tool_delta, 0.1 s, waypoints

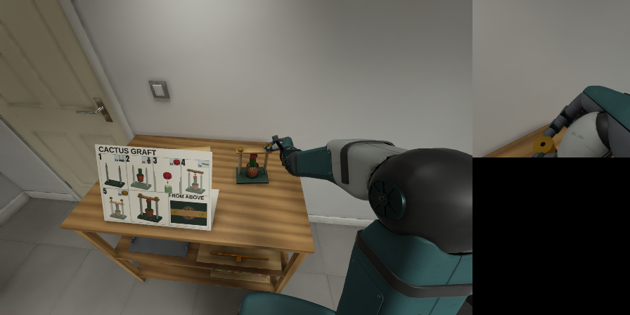R 139 482 590, -58 54 60, 72 0 69, 11, tips 16 27 124, 16 63 126, 7 44 66. Base. Head 14 43. Camera 674, 0 68 73, 100 0 0

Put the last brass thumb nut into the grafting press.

R497500502500499499489t501506499i501493498m500500499 B500500500 E499500
